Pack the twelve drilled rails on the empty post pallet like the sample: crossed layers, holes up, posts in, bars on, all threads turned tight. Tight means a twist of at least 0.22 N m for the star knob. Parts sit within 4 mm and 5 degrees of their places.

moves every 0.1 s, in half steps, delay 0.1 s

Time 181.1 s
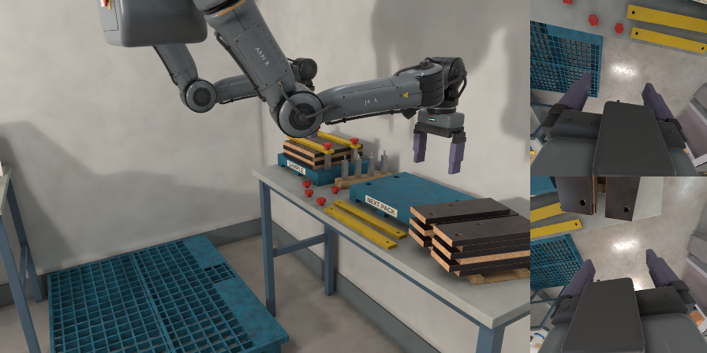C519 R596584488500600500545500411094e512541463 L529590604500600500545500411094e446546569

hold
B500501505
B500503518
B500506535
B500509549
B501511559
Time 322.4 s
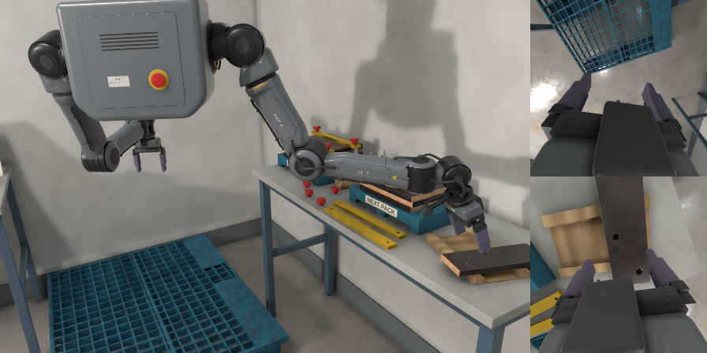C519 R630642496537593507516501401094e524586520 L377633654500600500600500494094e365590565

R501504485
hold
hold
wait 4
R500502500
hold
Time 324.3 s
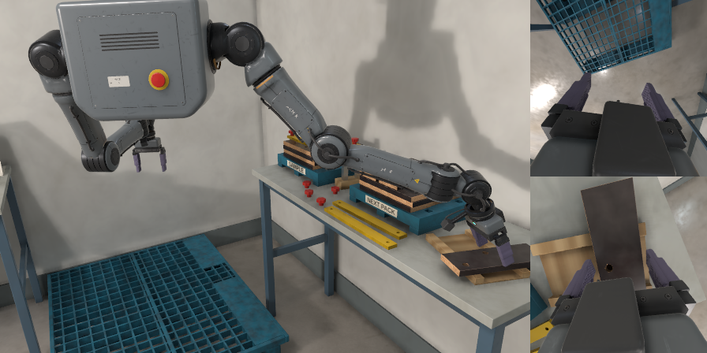C519 R646652497541591507515500401094e539575514 L377633654500600500600500494094e365590565

R498520499
R499512497
hold
R500502500
R499500502500500500484
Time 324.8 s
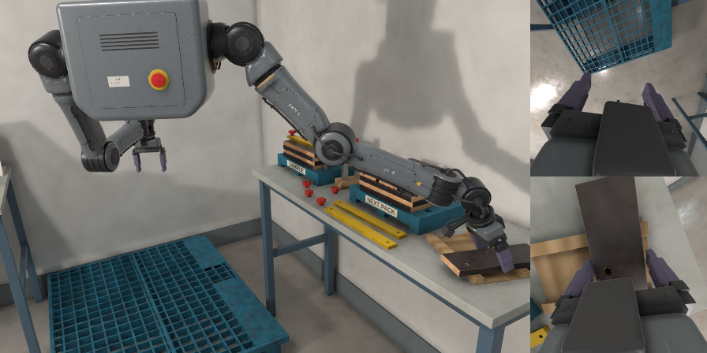C519 R645655497542591507515500401094e540574513 L377633654500600500600500494094e365590565

hold
R500500500
hold
hold
hold
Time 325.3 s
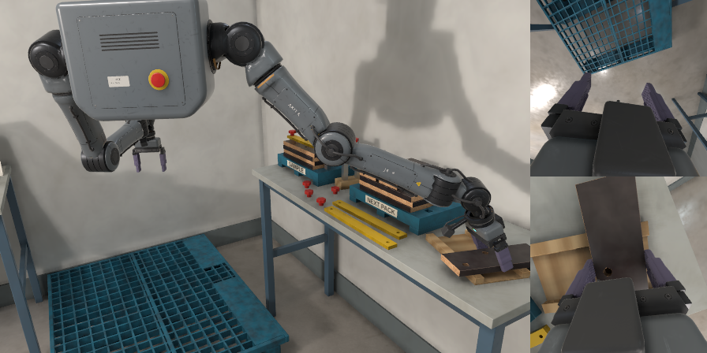C519 R645655497542591507515500401088e540574513 L377633654500600500600500494094e365590565

R500498500500500500490
R500492500500500500490
R500482500
R503462499
R503446499
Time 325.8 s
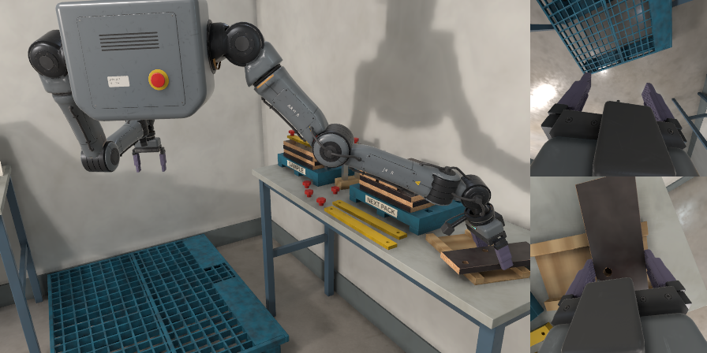C519 R645651497541591507515500401088e538576514 L377633654500600500600500494094e365590565

R502432501
R501426503
R501424503
R502428507
R500440525500498500500
